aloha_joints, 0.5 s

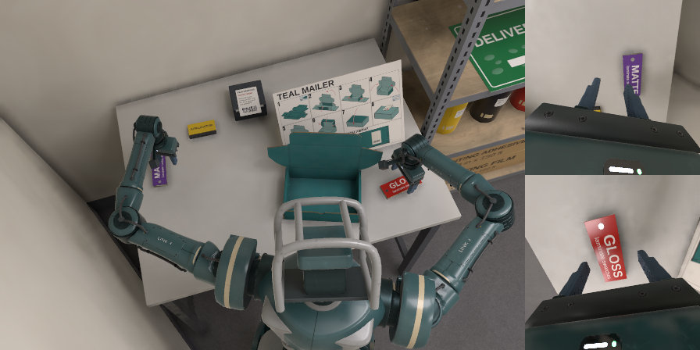R joints 99 32 -117 83 -79 70 -80, 528 -188 844, 0 0 -100, 80 61 0, 86. L joints 87 82 -84 78 89 -93 -1, 411 573 924, 1 0 -100, -4 100 0, 43. Torso joints 342. Base. Camera -243 -17 2324, 42 17 -89, 23 -97 -8
[1.522, 1.435, -1.467, 1.370, 1.554, -1.617, -0.023, 0.39, 1.734, 0.563, -2.039, 1.448, -1.380, 1.215, -1.403, 0.78, 0.342, 0.000, 0.000, 0.000]

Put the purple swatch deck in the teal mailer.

[1.361, 1.315, -1.508, 1.017, 1.603, -1.419, 0.059, 0.78, 1.734, 0.564, -2.039, 1.449, -1.380, 1.214, -1.403, 0.78, 0.342, 0.000, 0.000, 0.000]
